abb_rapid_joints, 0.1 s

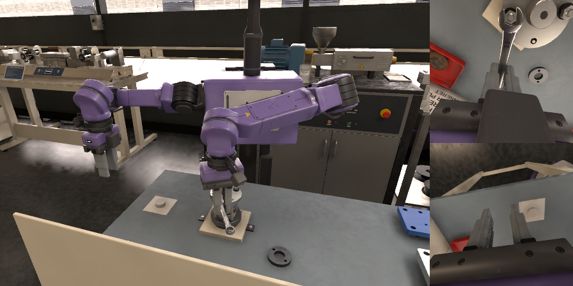R joints 137 90 58 116 -36 -130 -2, 402 -417 171, 0 0 -100, -97 25 0, 30. L joints 108 -3 74 66 -36 -100 -68, 511 -88 130, 0 1 -100, -27 96 1, 13. Torso joints 724. Base. Camera 1064 -57 557, -91 -7 -41, -7 100 -2
T_ROB_R: MoveAbsJ [136.7,90.0,58.4,115.8,-36.1,-130.4,-1.7], vmax, fine, tool0;
T_ROB_R: g_MoveTo 30.2;
T_ROB_L: MoveAbsJ [108.2,-3.3,73.7,65.9,-35.6,-99.7,-68.4], vmax, fine, tool0;
T_ROB_L: g_MoveTo 12.6;
Set_torso [724.5];
Set_base [0.0,0.0,0.0];

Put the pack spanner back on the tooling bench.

T_ROB_R: MoveAbsJ [136.6,90.0,58.3,115.3,-36.4,-130.0,-2.3], vmax, fine, tool0;
T_ROB_L: MoveAbsJ [105.3,-6.3,76.7,61.1,-37.3,-102.1,-78.8], vmax, fine, tool0;
T_ROB_L: g_MoveTo 0.0;
Set_base [-0.1,0.0,0.1];
